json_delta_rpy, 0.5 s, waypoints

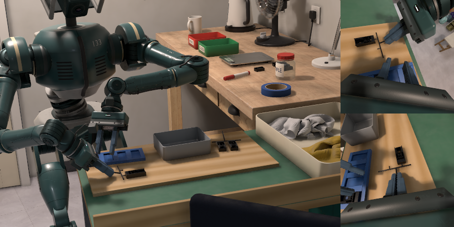R 547 -60 831, 10 70 -71, 99 -15 0, 3. L 456 -40 862, 51 -39 -76, -61 -80 1, 34. Base. Camera 2033 -489 1539, -87 37 -33, 41 91 -5

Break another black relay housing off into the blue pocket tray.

{"right": {"position": {"x": 0.0, "y": 0.0, "z": -0.3}, "rotation": {"roll": -0.1, "pitch": 0.0, "yaw": 0.0}, "grip": 0.00}, "left": {"position": {"x": 68.9, "y": 33.4, "z": 1.1}, "rotation": {"roll": 0.0, "pitch": 1.1, "yaw": -33.6}}}
